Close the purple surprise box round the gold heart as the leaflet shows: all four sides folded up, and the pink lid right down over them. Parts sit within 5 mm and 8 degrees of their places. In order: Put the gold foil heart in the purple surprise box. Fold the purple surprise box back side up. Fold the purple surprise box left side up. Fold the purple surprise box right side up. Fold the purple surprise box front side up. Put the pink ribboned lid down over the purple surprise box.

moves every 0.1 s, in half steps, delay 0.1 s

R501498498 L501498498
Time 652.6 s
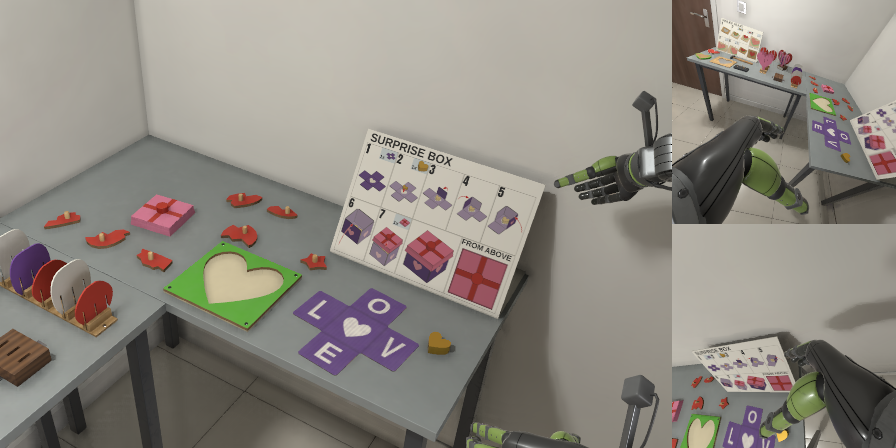C536 R617671524424557530558539571096t515488623i521606624m504606625r487607622l472604602e708657504 L571683394515564575599491488096t515512623i521394624m504394625r487393622l472396602e581700296

R501494498 L501494498
R501482498e500484500 L501484498e500484500
R500466496e500466500 L499468497e501468498
R500452496e500454500 L499454497e500456500
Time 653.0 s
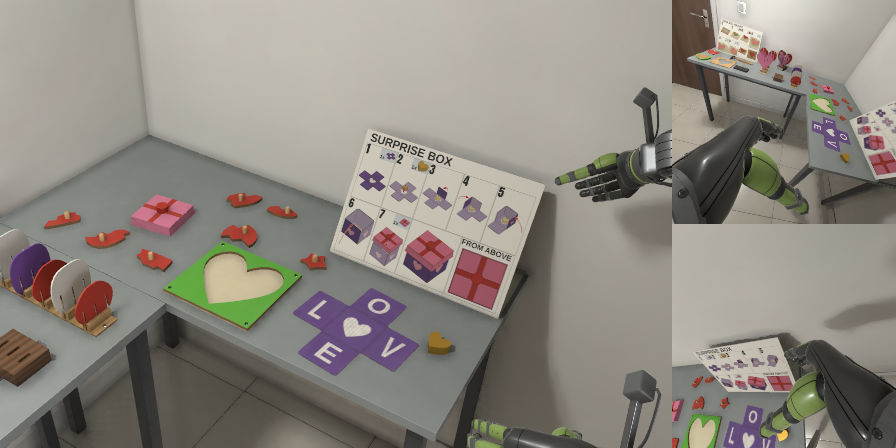C536 R617668524424557530558540571096t515488623i521606624m504606625r487607622l472604602e708655504 L571680394515564575599491488096t515512623i521394624m504394625r487393622l472396602e580698296

R499444497e499448497 L499444497e498450503
R501444498e499450497 L501446498e498450503
R501450498e501456498 L502452497e500454500
R501456498e500460500 L502458497e500460500
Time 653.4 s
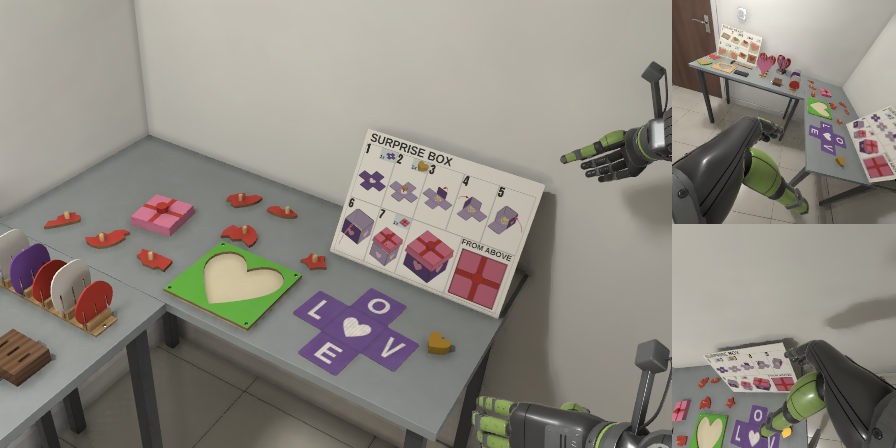C536 R617657524424557530558540571096t515488623i521606624m504606625r487607622l472604602e708645503 L571670394515564575599491488096t515512623i521394624m504394625r487393622l472396602e580688296

R501458498e500460500 L502458497e500460500
R502460497e500460500 L501460498e500460500
R502460497e500462500 L501460498e501460498
R502462497e499464502 L501464498e501464498
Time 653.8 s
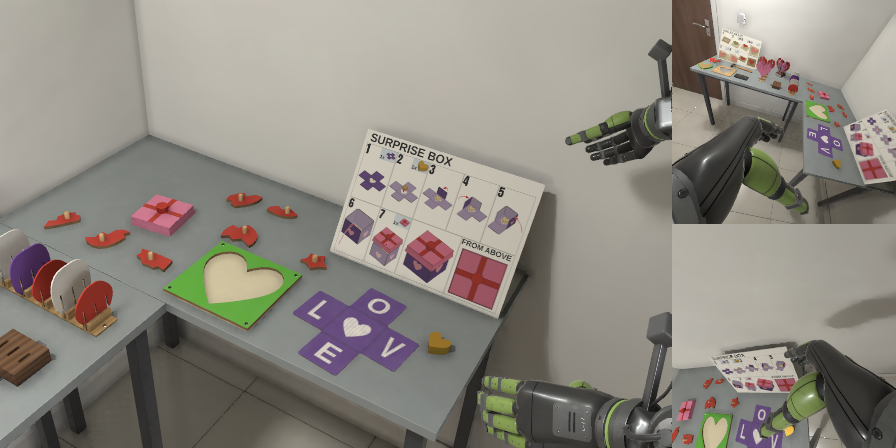C536 R617649524424557530558539571096t515488623i521606624m504606625r487607622l472604602e708636503 L571661394515564575599491488096t515512623i521394624m504394625r487393622l472396602e580679296

R501472498e500472504 L502472497e505472496
Le504486493
hold
hold
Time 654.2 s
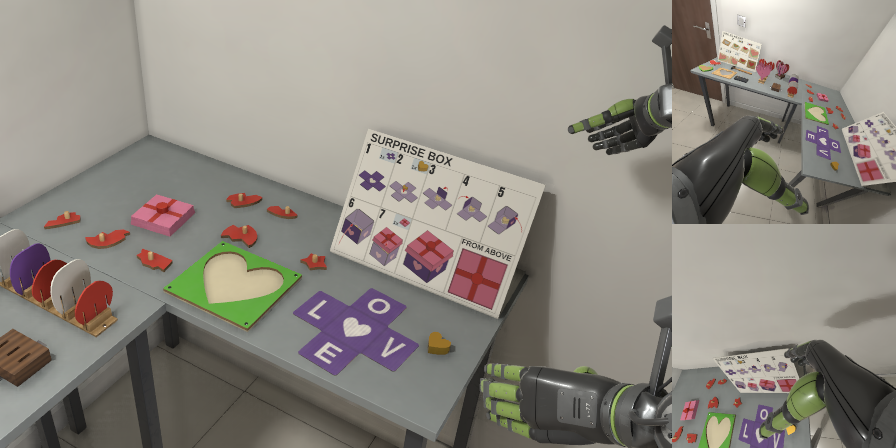C536 R617645524424557530558540571096t515488623i521606624m504606625r487607622l472604602e708630504 L571657394515564575599491488096t515512623i521394624m504394625r487393622l472396602e581673296

hold
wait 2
R502496497
B501501498
B501503497
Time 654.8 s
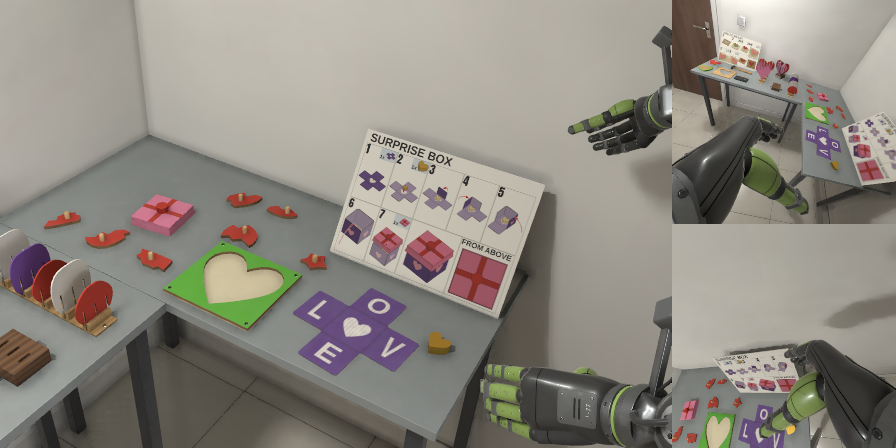C536 R617645524424557530558540571096t515488623i521606624m504606625r487607622l472604602e708630504 L571657394515564575599491488096t515512623i521394624m504394625r487393622l472396602e581673296

B502504496
B502504496
B503505494
B503506493
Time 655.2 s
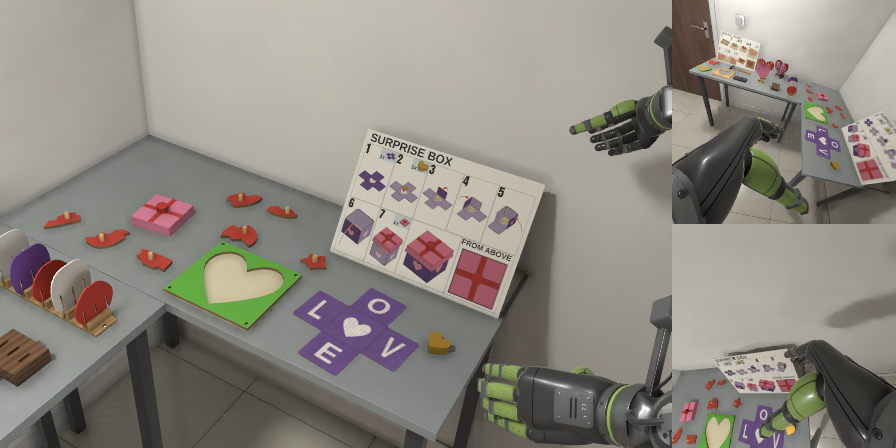C536 R617644523424557531559539570096t515488623i521606624m504606625r487607622l472604602e709630502 L570657394516564575599491486096t515512623i521394624m504394625r487393622l472396602e579673295

B503506493
B504506492
B504507491
B504508491
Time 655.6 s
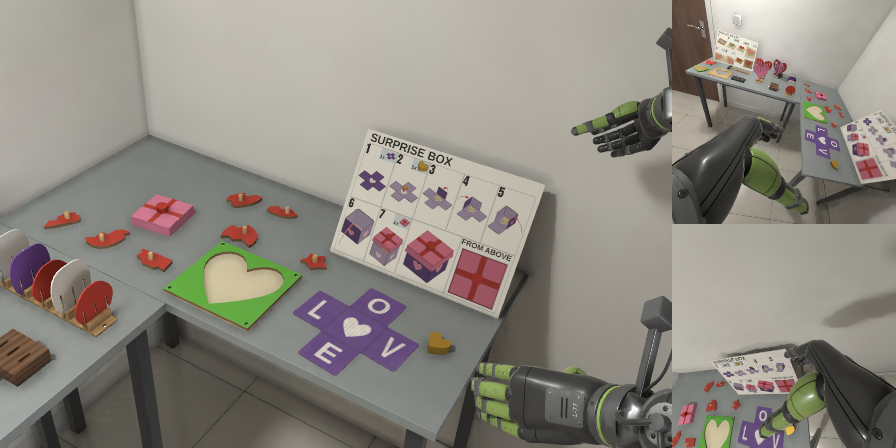C536 R618644523425557533560540569096t515488623i521606624m504606625r487607622l472604602e709630499 L568657394518564575598491484096t515512623i521394624m504394625r487393622l472396602e575673296

B505509490
B505510489
B505509489
B505509490
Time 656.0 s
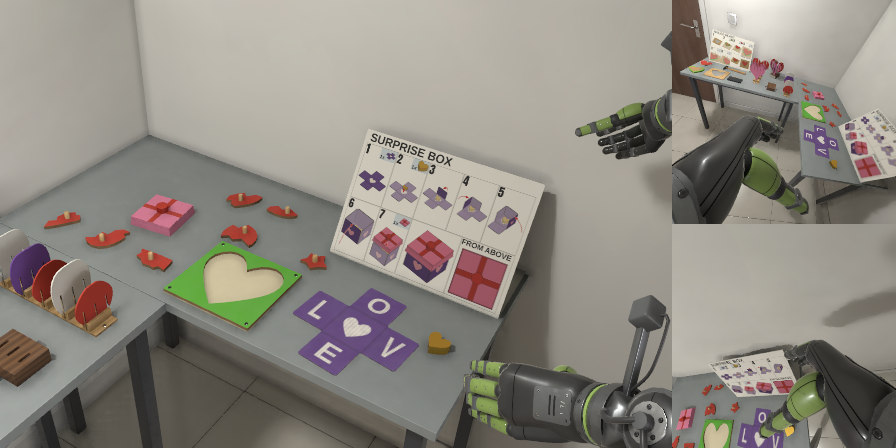C536 R620644521426557535563540567096t515488623i521606624m504606625r487607622l472604602e710630495 L566657394520564574598491481096t515512623i521394624m504394625r487393622l472396602e569673295

B505509489
B505510489
B505510489
B505510489
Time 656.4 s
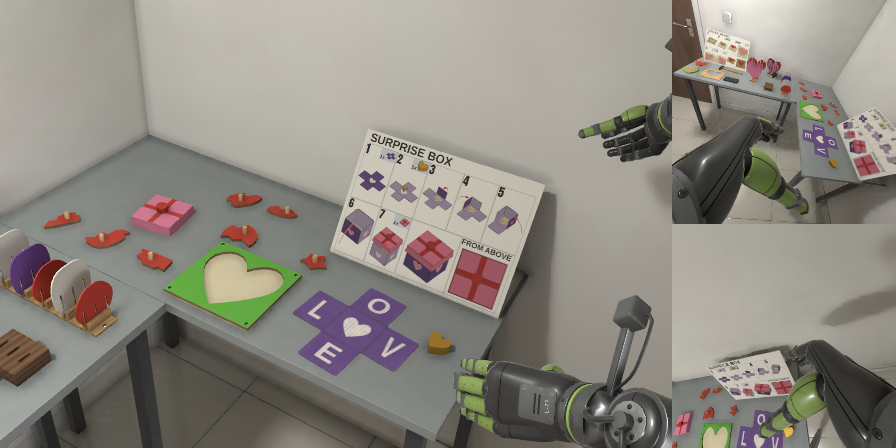C536 R621645520427557537565540565096t515488623i521606624m504606625r487607622l472604602e710630491 L563657394522564573597491478096t515512623i521394624m504394625r487393622l472396602e564673296

B505509489
B505508490
B505508491
B504508491
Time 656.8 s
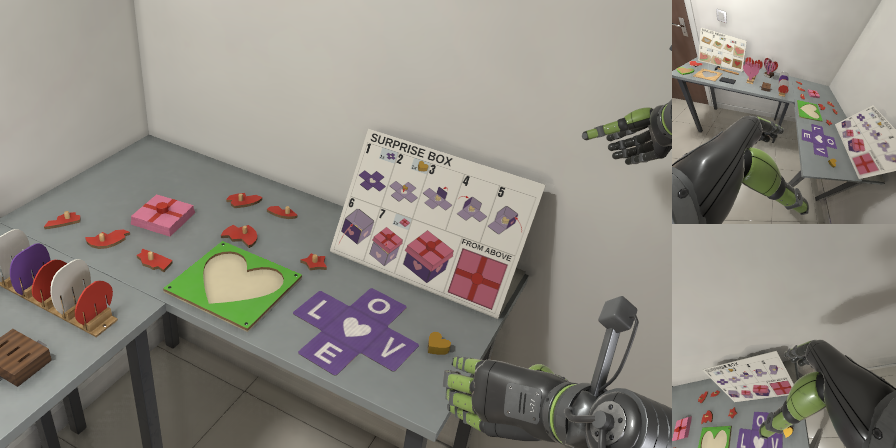C536 R622644518428557540567539563096t515488623i521606624m504606625r487607622l472604602e711630486 L560657394525564573596491475096t515512623i521394624m504394625r487393622l472396602e558673296

B504508491
B503507492
B503506493
B503505494
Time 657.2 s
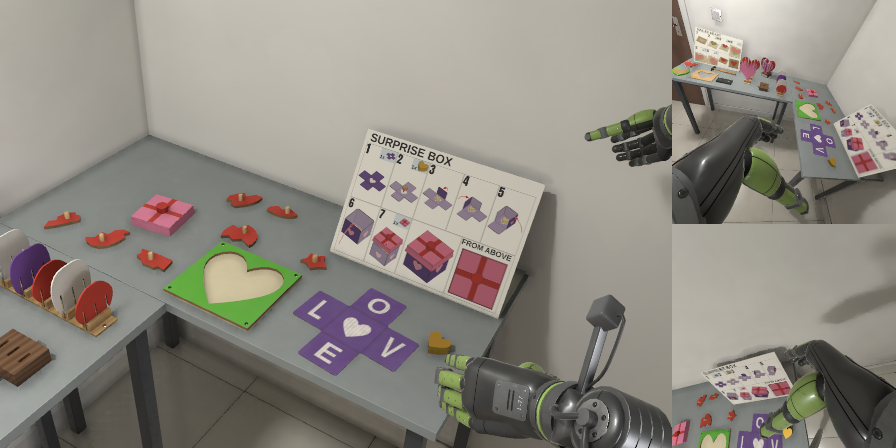C536 R624644517430557542568539561096t515488623i521606624m504606625r487607622l472604602e711630483 L558657395527564572596491473096t515512623i521394624m504394625r487393622l472396602e553673297

B503505494
B502504495
B501503497
B501502498
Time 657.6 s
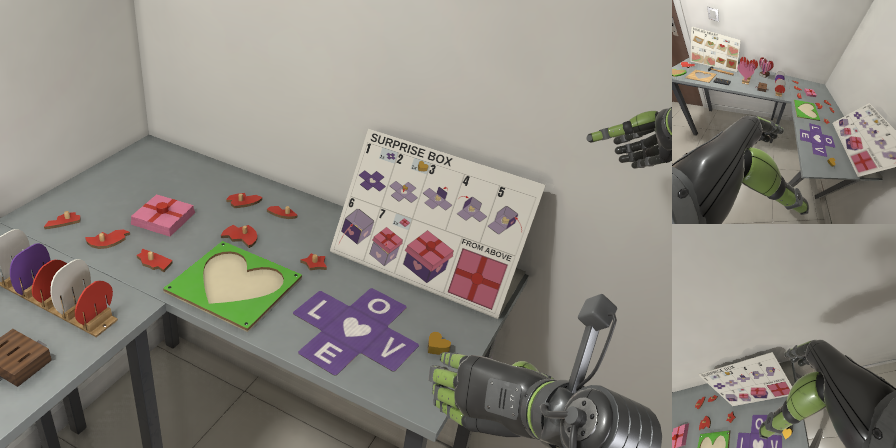C536 R624644516430557543569540560096t515488623i521606624m504606625r487607622l472604602e711630480 L557657395528564571595491471096t515512623i521394624m504394625r487393622l472396602e550673297

hold
hold
hold
hold
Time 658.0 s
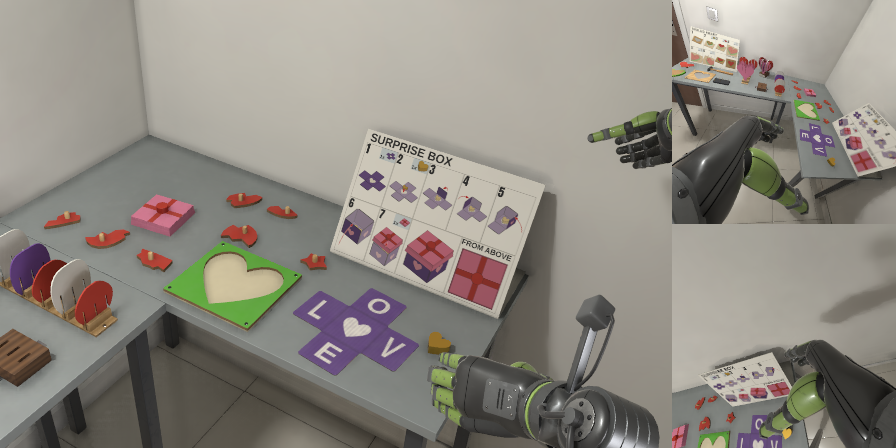C536 R624644515430557543570539560096t515488623i521606624m504606625r487607622l472604602e711630480 L557657395528564571595491471096t515512623i521394624m504394625r487393622l472396602e549673297

hold
hold
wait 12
B502500500
B508501500
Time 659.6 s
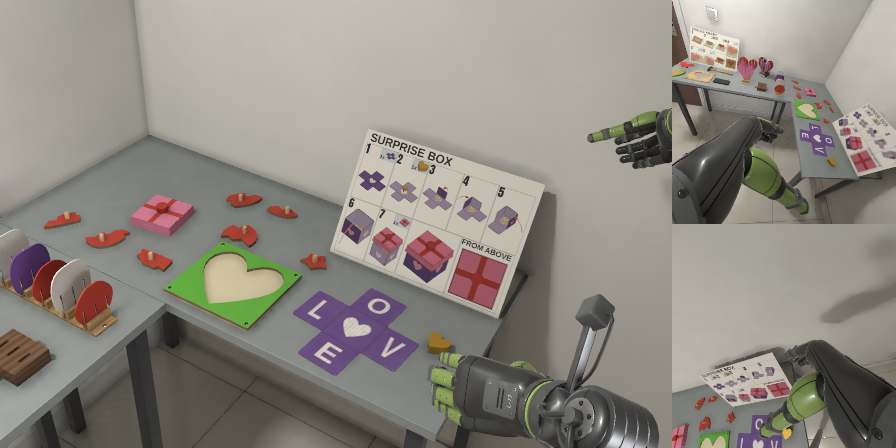C536 R624644516430557543570540560096t515488623i521606624m504606625r487607622l472604602e711630480 L557657395528564571595491471096t515512623i521394624m504394625r487393622l472396602e549673297

B517503500
B526505500
B535506500
B543507500
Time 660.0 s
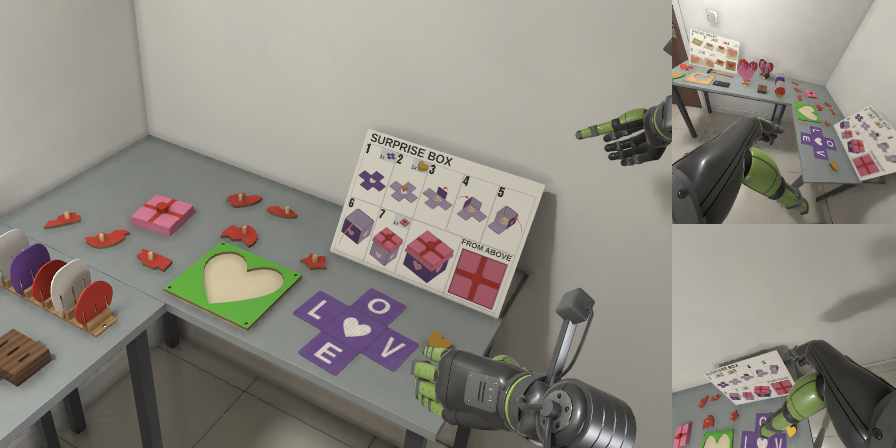C536 R618644517430557543569540560096t515488623i521606624m504606625r487607622l472604602e705630482 L550656397528564571595491471096t515512623i521394624m504394625r487393622l472396602e543673299

B550509500
B554509500
B557509501
B558510501
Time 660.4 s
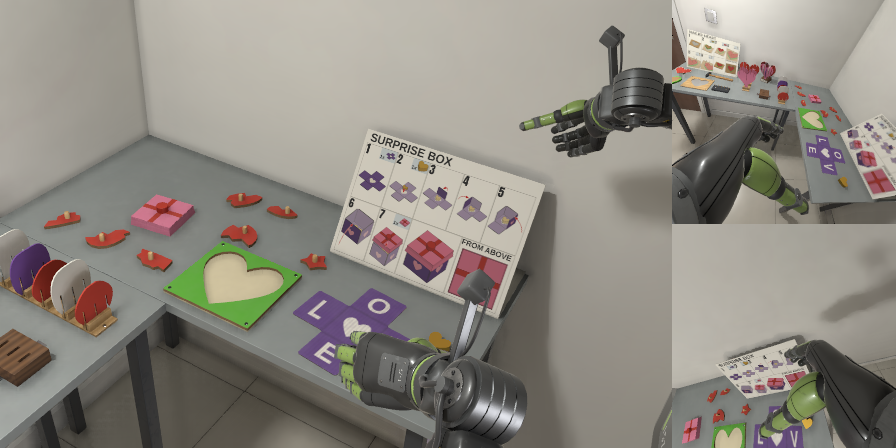C536 R592644525430557543570540560096t515488623i521606624m504606625r487607622l472604602e678630489 L524657404528564571595491471096t515512623i521394624m504394625r487393622l472396602e517673306

B558510500
B557510500
B554509500
B550509500
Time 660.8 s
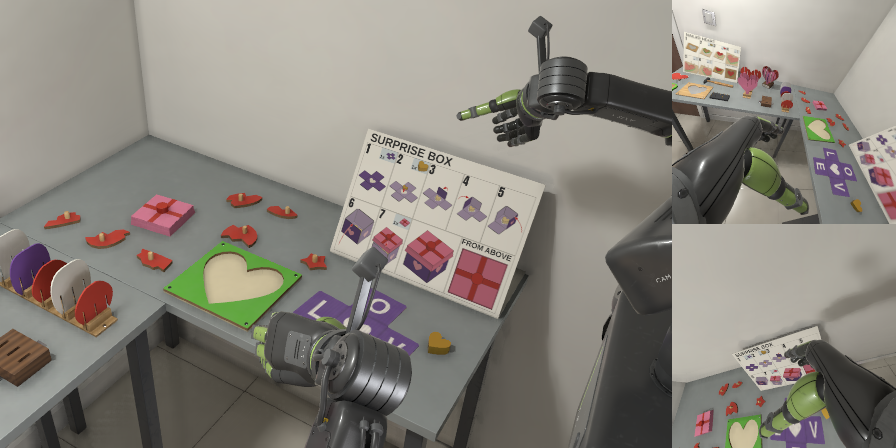C536 R570645531430558543570539560096t515488623i521606624m504606625r487607622l472604602e660630494 L503657410528564571595491471096t515512623i521394624m504394625r487393622l472396602e498673311

B544507500
B536506500
B528505500
B518503500
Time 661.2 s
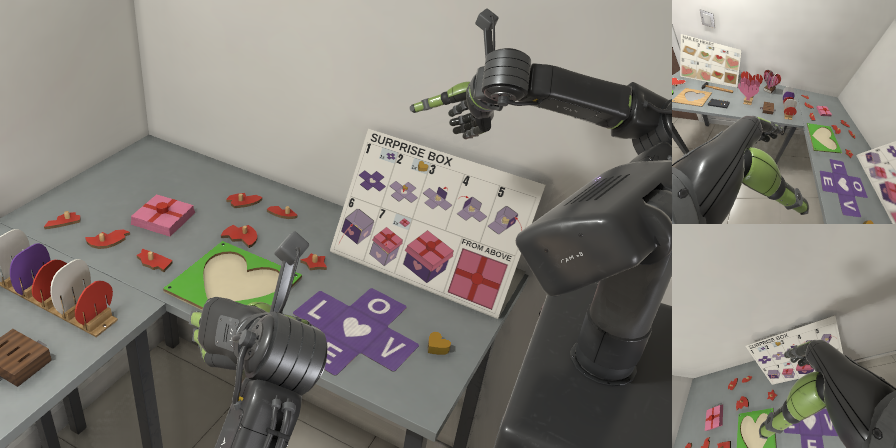C536 R552644536430558543570539560096t515488623i521606624m504606625r487607622l472604602e642631499 L485657415528564571595491471096t515512623i521394624m504394625r487393622l472396602e480673316

B509501500
B503502498
B502504494
B504507488
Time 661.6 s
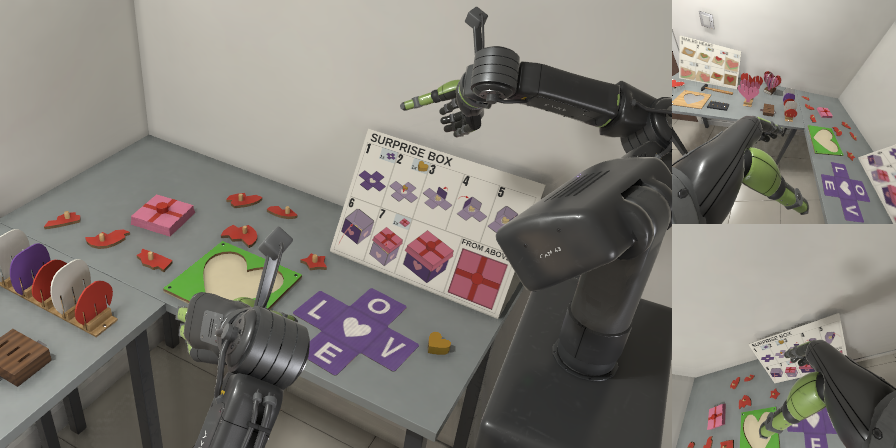C536 R550644536430557543570540560096t515488623i521606624m504606625r487607622l472604602e637631501 L482656416528564571595491470096t515512623i521394624m504394625r487393622l472396602e474673318

B506511482
B508515476
B511518470
B514521465
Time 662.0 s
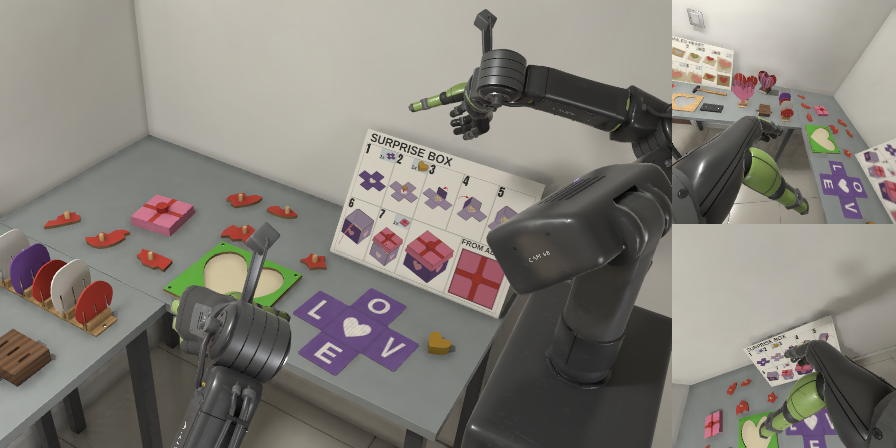C536 R554644535433557547573540555096t515488623i521606624m504606625r487607622l472604602e638630495 L479657419533564569593491465096t515512623i521394624m504394625r487393622l472396602e467673320

B515524460
B517527454
B519529449
B521532444
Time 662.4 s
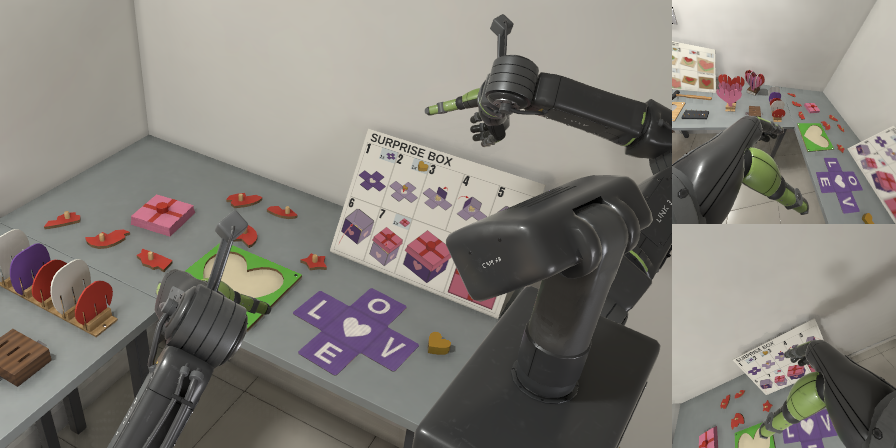C536 R563644531440557555580540546096t515488623i521606624m504606625r487607622l472604602e640630482 L474657425541564565588491453096t515512623i521394624m504394625r487393622l472396602e450673328

B522535441
B525538436
B527540432
B528541428
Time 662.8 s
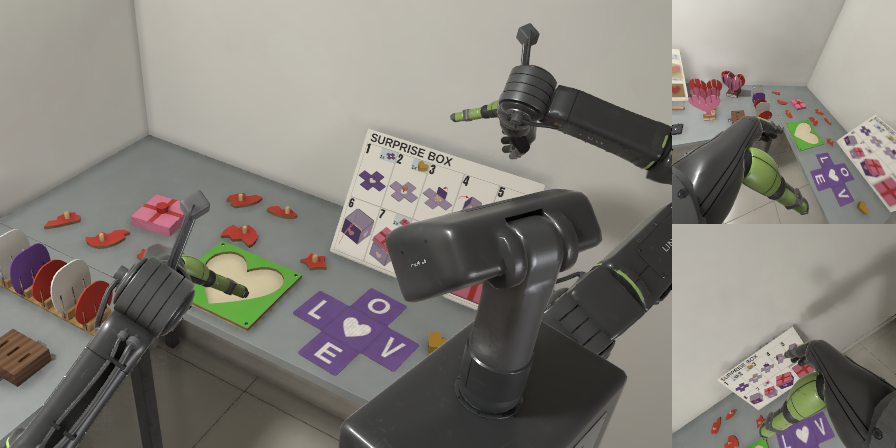C536 R574644523451557566587540531096t515488623i521606624m504606625r487607622l472604602e641630461 L467656435552564556578491438096t515512623i521394624m504394625r487393622l472396602e427673344

B529543425
B530545422
B531546421
B532547418
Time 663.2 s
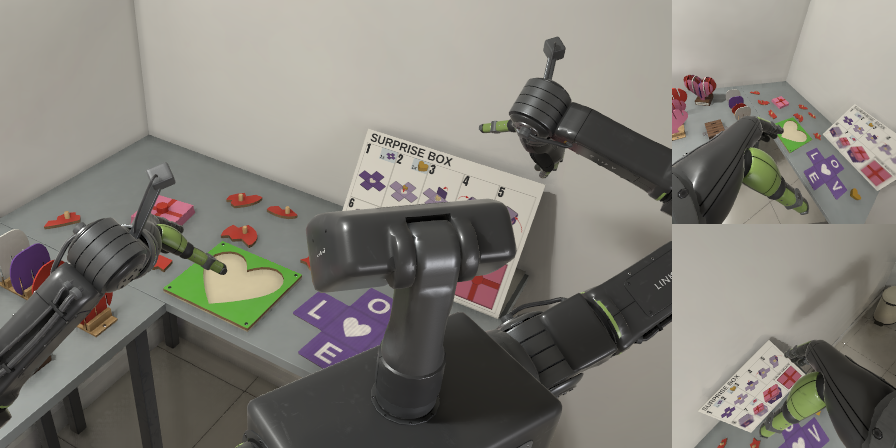C536 R585644511467557575591540510096t515488623i521606624m504606625r487607622l472604602e637630436 L461657449563564543562491422096t515512623i521394624m504394625r487393622l472396602e402673369

B533548416
B533549415
B534550414
B535550413
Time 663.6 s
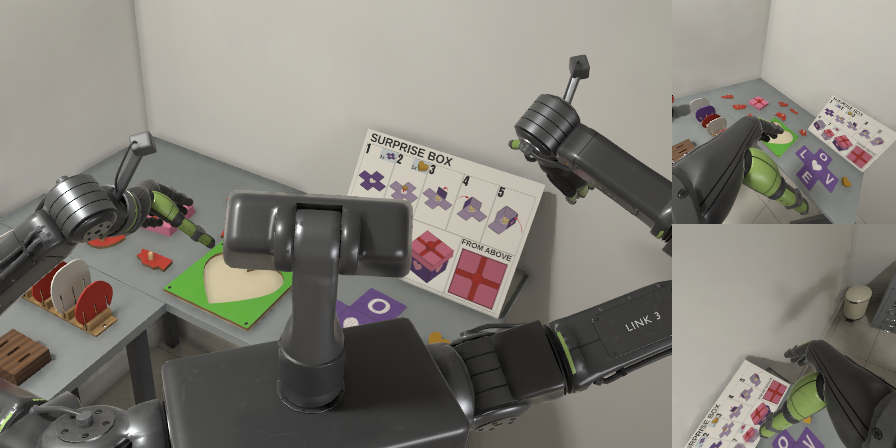C536 R594644494487557581591540487096t515488623i521606624m504606625r487607622l472604602e626630409 L459656466572564526540491409096t515512623i521394624m504394625r487393622l472396602e382673403

B535549413
B534549413
B533549414
B533549416
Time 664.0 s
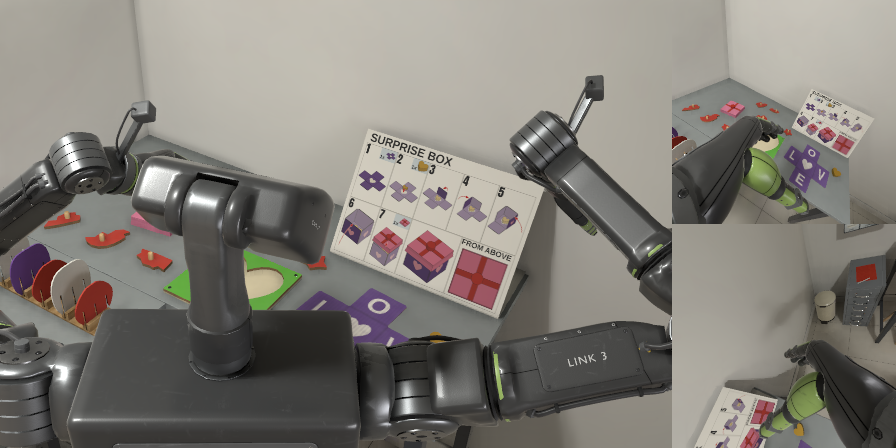C536 R598644476508557582584540464096t515488623i521606624m504606625r487607622l472604602e607630385 L460657484577564506515491402096t515512623i521394624m504394625r487393622l472396602e370673442

B533548417
B531546420
B531545421
B530544423
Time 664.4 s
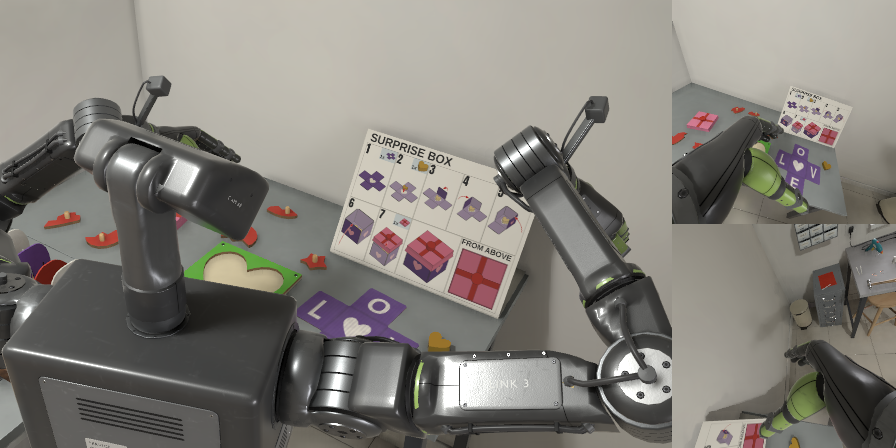C536 R598644458528557577573539444096t515488623i521606624m504606625r487607622l472604602e585630367 L466657499576564487491491401096t515512623i521394624m504394625r487393622l472396602e369673481

B528542427
B527541430
B525538435
B524536438
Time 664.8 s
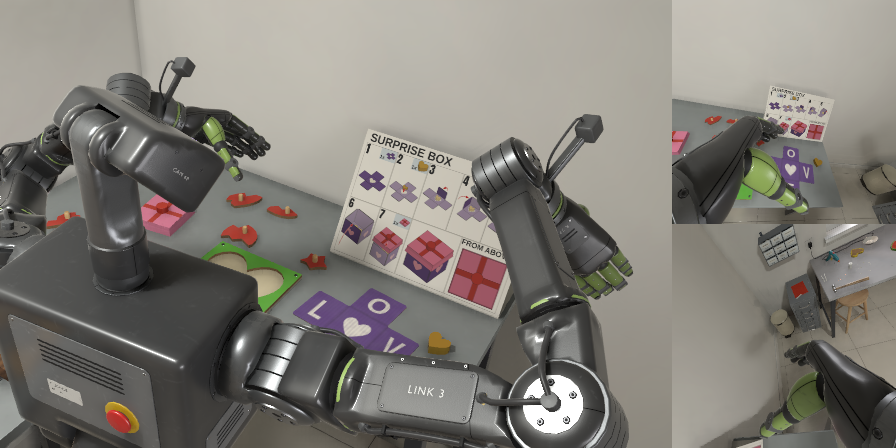C536 R594644443544557569559539430096t515488623i521606624m504606625r487607622l472604602e561630357 L475657511571564471470491405096t515512623i521394624m504394625r487393622l472396602e376673516

B522534442
B520531447
B518528452
B516525457
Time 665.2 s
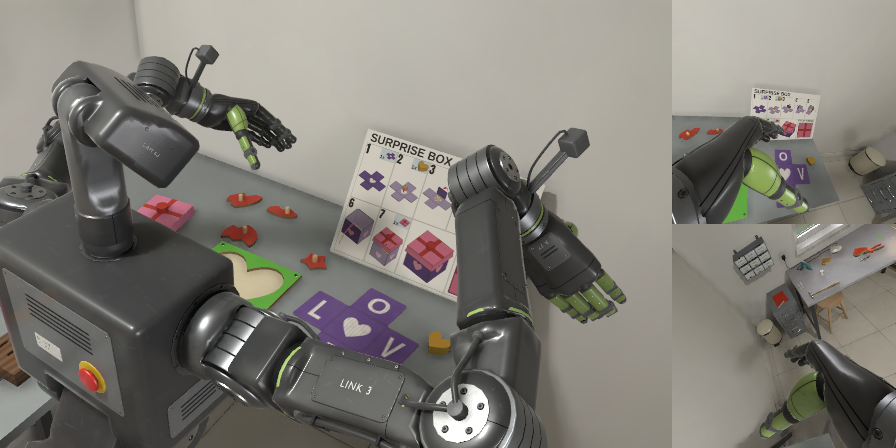C536 R589644431555557561547539421096t515488623i521606624m504606625r487607622l472604602e541630352 L483657520565564459454491412096t515512623i521394624m504394625r487393622l472396602e387673542

B514523462
B512519468
B510516473
B508513478
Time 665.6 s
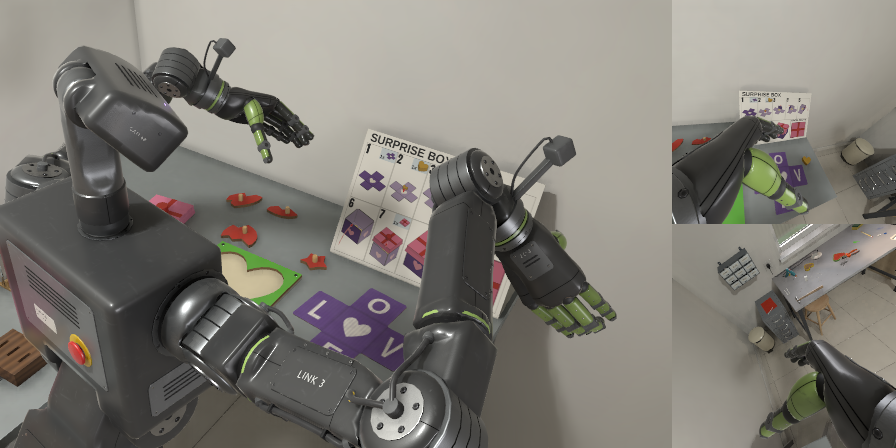C536 R585644425561557554538539416096t515488623i521606624m504606625r487607622l472604602e528630351 L489657524560564453445491417096t515512623i521394624m504394625r487393622l472396602e396673557

B505509485
B503506490
hold
hold
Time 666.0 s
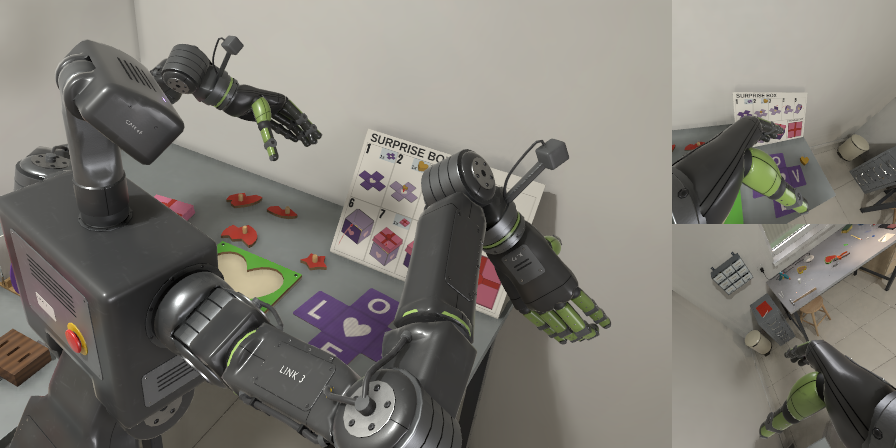C536 R583644422563557552534539415096t515488623i521606624m504606625r487607622l472604602e522630351 L491657525558564450441491420096t515512623i521394624m504394625r487393622l472396602e401673564

hold
hold
hold
hold
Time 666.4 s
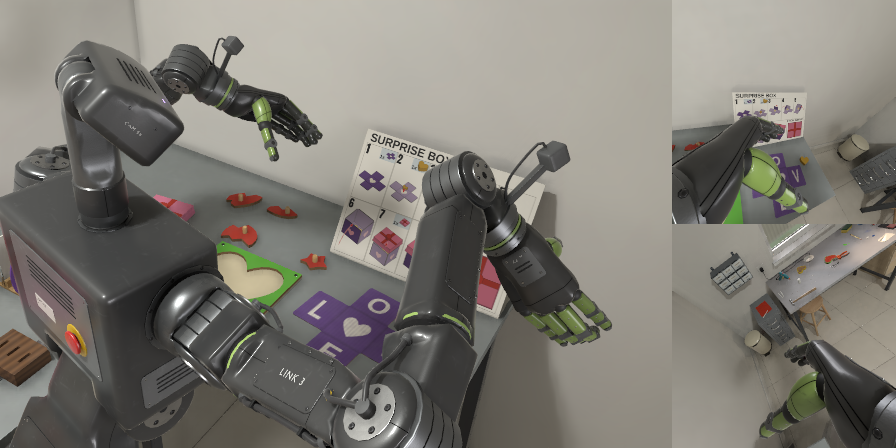C536 R584644422563557552534540415096t515488623i521606624m504606625r487607622l472604602e522630351 L492657525558564450441491419096t515512623i521394624m504394625r487393622l472396602e401673564

hold
hold
hold
B502501495
B507504481
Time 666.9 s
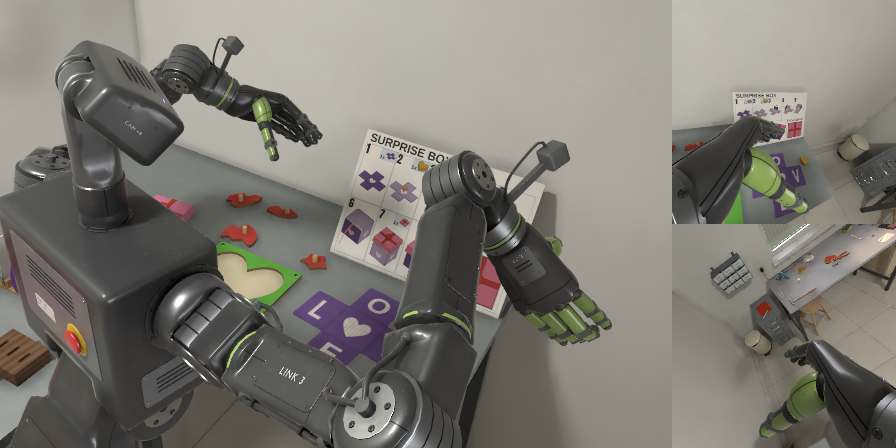C536 R584644422563557552534540415096t515488623i521606624m504606625r487607622l472604602e522630352 L492657525558564450441491420096t515512623i521394624m504394625r487393622l472396602e401673564

B512508466
B514509460
B511507468
B506504484
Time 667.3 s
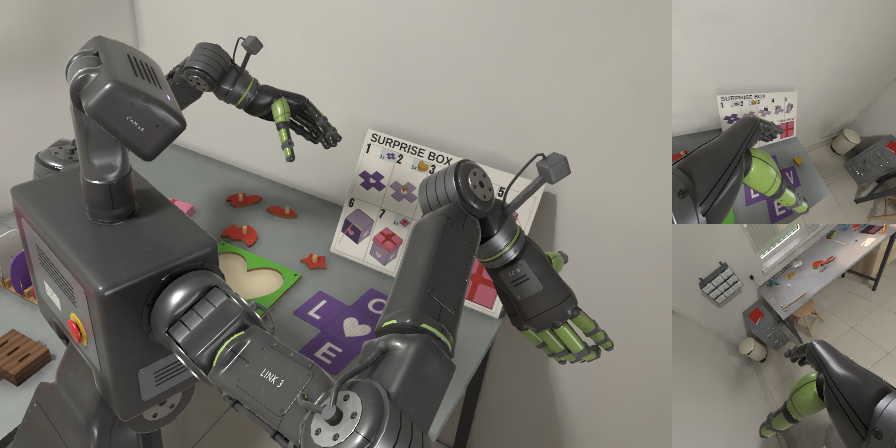C536 R582644413568557546526539412096t515488623i521606624m504606625r487607622l472604602e515630349 L501657524553564445434491426096t515512623i521394624m504394625r487393622l472396602e412673571

hold
hold
hold
hold
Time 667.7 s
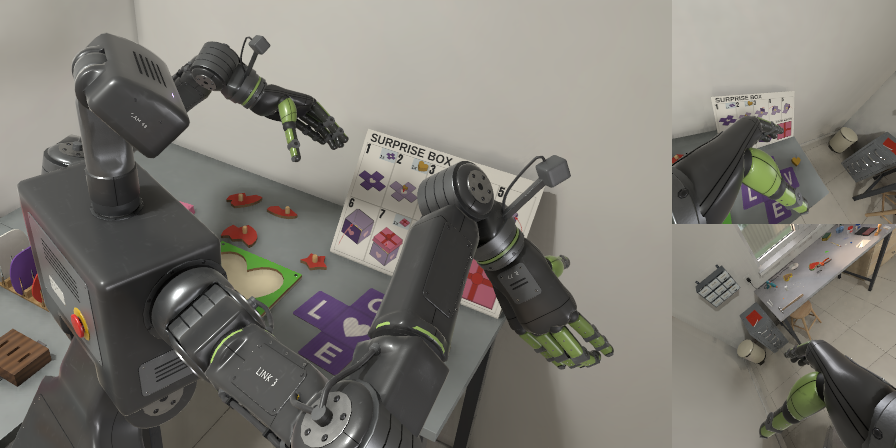C536 R582644411569557545524540411096t515488623i521606624m504606625r487607622l472604602e513631348 L502656524553564444433491427096t515512623i521394624m504394625r487393622l472396602e417673573

hold
hold
hold
hold
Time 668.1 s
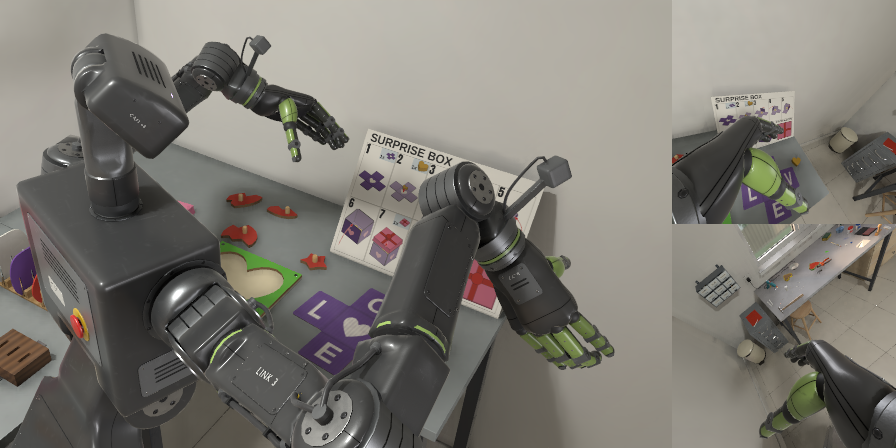C536 R582644412569557545524539411096t515488623i521606624m504606625r487607622l472604602e513630348 L502657524552564444433491427096t515512623i521394624m504394625r487393622l472396602e417673573

hold
Rm500499500
Ri498500500m500485500r500492501l500499501
Ri496500500m500453485r500462496l502480507
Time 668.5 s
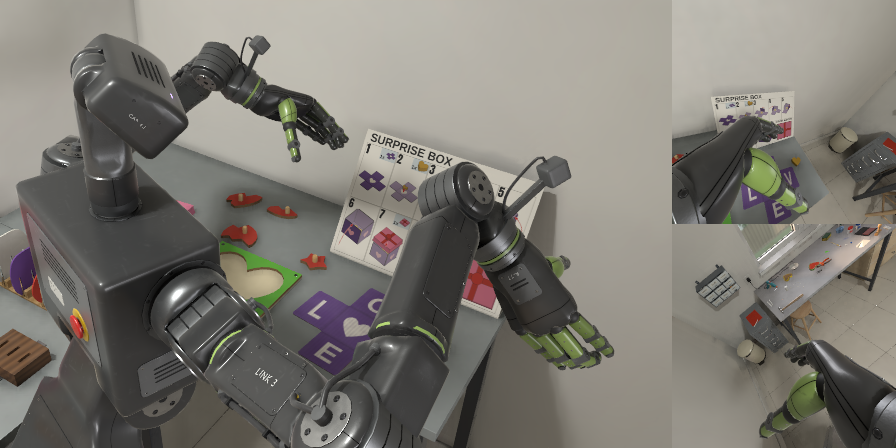C536 R582644411569557545524540411096t515488623i521606624m504605625r487606622l472604602e513630348 L502657524553564444433491427096t515512623i521394624m504394625r487393622l472396602e417673573

Ri495500500m501446465r502438471l505448498
Rm502461454r503449450l507439471
Ri498500500m502484466r503477453l505462452
Rl502489465
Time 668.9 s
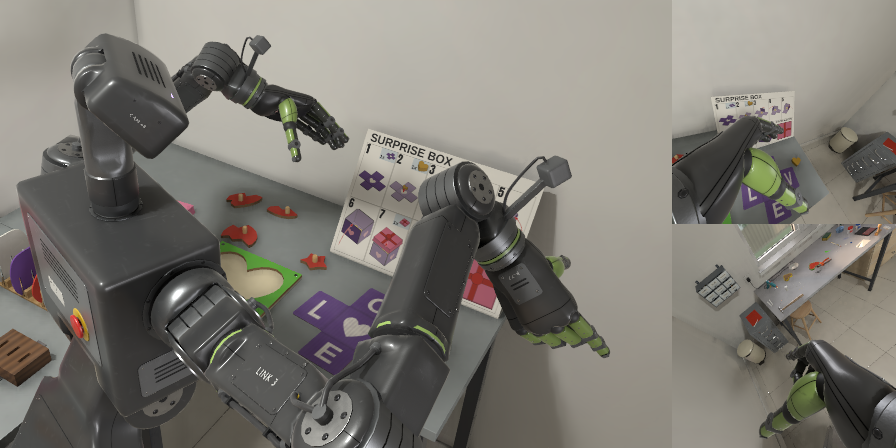C536 R582644411569557545524540411071t515488623i516604624m506545579r490540575l479538576e513630348 L502657524552564444433491427096t515512623i521394624m504394625r487393622l472396602e417673573

Rr500500492l500501484
hold
Rr500500499 Lm500501500
Rl500500499 Li498500500m500515500r500508501l500501501
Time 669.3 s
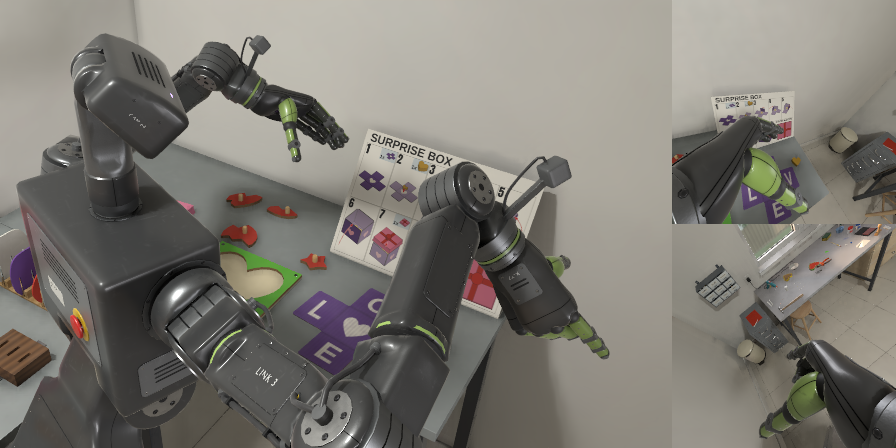C536 R582644411569557545524540411072t515488623i515606624m506543575r490540567l479539561e513630348 L502657524552564444433491427096t515512623i521394624m504394625r487393622l472396602e417673573

Li496500500m500547485r500538496l502520507
Li495500500m501554465r502562471l505552498
Lm502539454r503551451l507561471
Li498500500m502516466r503523453l505538452
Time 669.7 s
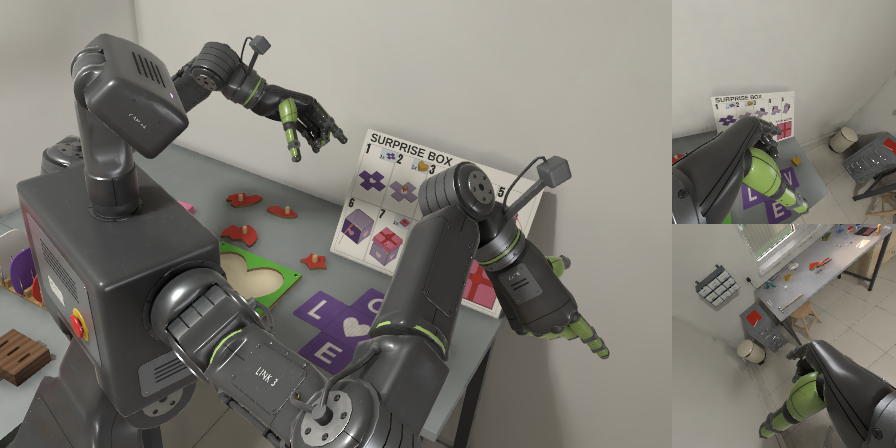C536 R582644411569557545524540411072t515488623i515606624m506543575r490540566l478539560e513630348 L502657524552564444433491427075t515512623i517395624m505448599r488449604l475437606e417673573

Ll502511465
Ll500499484
Lr500500498
R497504510505496503500t500511502i500489502 L500508500507502499500t500489501i500511501r500500499l500500497
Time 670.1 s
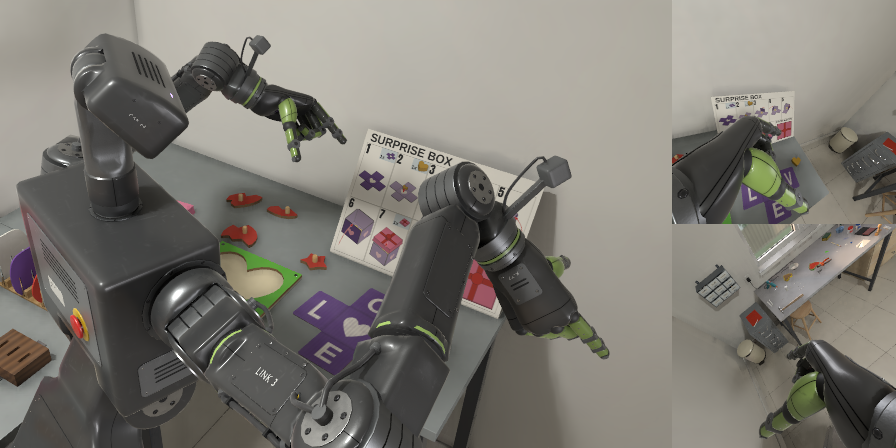C536 R582644411569557545524540411072t515488623i515606624m506543575r490540566l478539560e513630348 L502657524552564444433491426072t515512623i515394624m506457575r490460567l479461561e417673573

R496514528512490507500 L507526499516506500500i500511502
R496526553523482513500t500507501 L514548499531512499500t500488500i500512499
R496540576535474520500t500503500i500496500 L523568499547516499500t500490496i500512490
R496542589545470523500 L526582503554516498500t500488489i500513485
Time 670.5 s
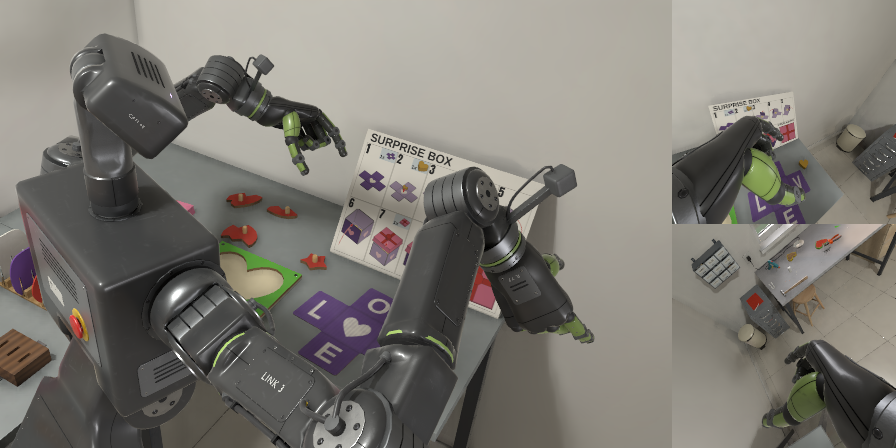C536 R581649420560556558529552420056t515498625i515594626m506543575r490540566l478539560e515633349 L505665524550573453428504430050t515499624i515410624m506457575r490460566l478461560e417675572

R490536591548470525500t500502500 L520588509554516498500t501488484i501511485
R485526588553474525500t500502500 L506588517547516499500t501490487i501509492
R482514586555476524500t500504500i500495500m500500499r500500499l501500499 L491588529540514497500t500493493i500503497
R483504580557482525500t500502500i499500500 L478586538533510498500t499497497i500503499
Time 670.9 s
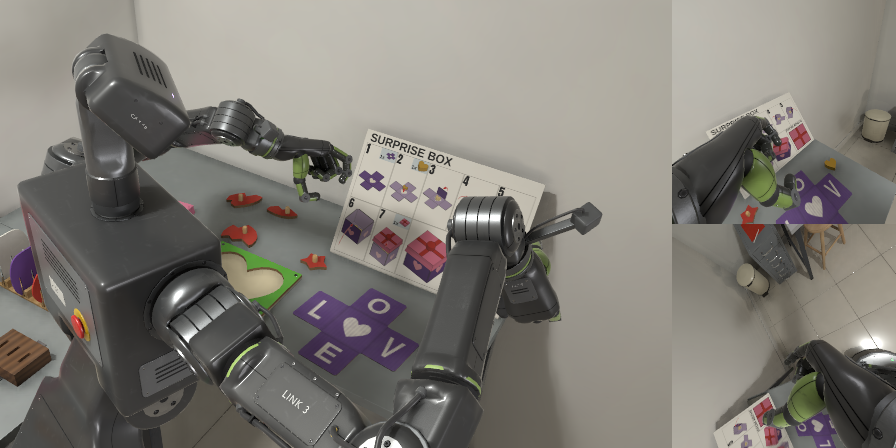C536 R579656440536538585529582451051t515501625i515592626m506543575r490540566l478539560e523645350 L509684528546586476421528446027t516483608i516425608m506457575r490460566l478461560e414682571

R486496575559488526500t500505500i500494500 L472584546528508500500t500499499i500501500e422518495
R494490563559496526500t500499500i500502500 L468578549523508499500t500497499i500504499m500500499r500500499l501500499e416508494
R504488555560502527500t500498499m500500501r500500501 L463576550519506499500t501498500i500501500l501500500e414504491
R515486543559508526500 L459574553514504499500t500498500i500502500
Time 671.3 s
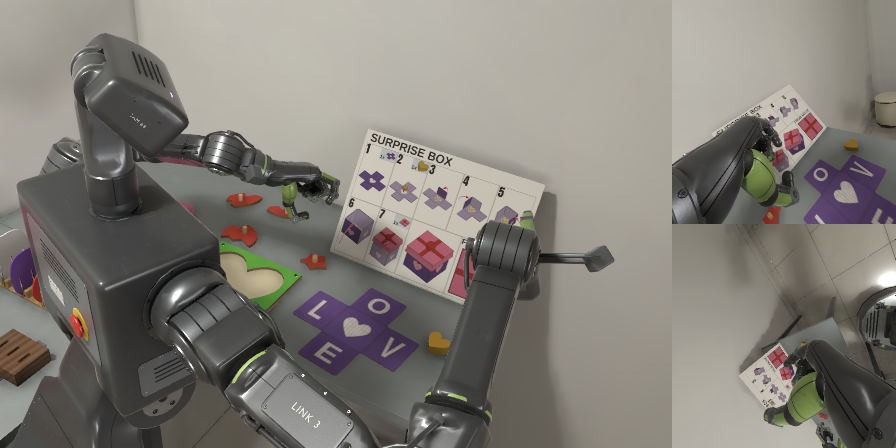C536 R577654456527504596514599492048t515503625i515589626m506543574r490540566l479539559e527655352 L503702539546588491418538457023t516480606i517428607m506457574r490460566l479461559e398686570

R527486534558512528500 L457574556514504499500i500499500
R536486525557514530500 L457572556513504501500i500499500m500500501
R542486515557514530500 L455570555512504500500
R544486507557514530500 L455572555512504500500
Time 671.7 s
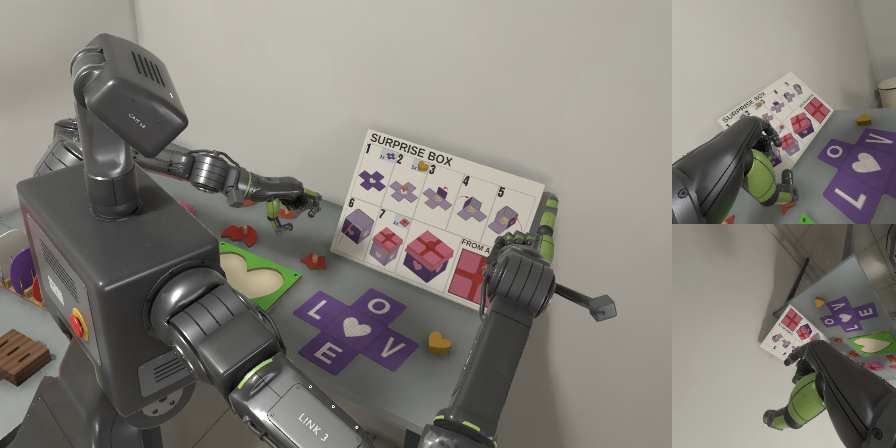C536 R584650462538471588494594534051t515501624i515591626m506543575r490540566l479539559e529665353 L495718551546589499417542464022t516479606i517427607m506457574r490460566l479461559e381685567

R543490501557514530500 L455572555512504500500
R539494496555514529500 L461562549510504499500
R532502493555512529500 L468548537507504499500
R526510490557512530500 L477530524504502500500
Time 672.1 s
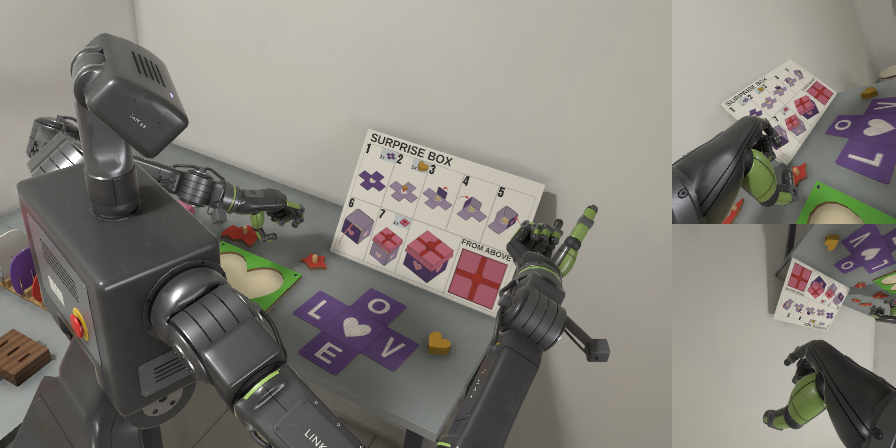C536 R594648462556449566480569570051t515501624i515591626m506543575r490540566l479539559e530681358 L487733563547588505416546470022t516479606i517427607m506457575r490460566l479461559e371684564

R524520490557512530500
R521526491555512529500
R520534493557512530500
R520540497556514531500
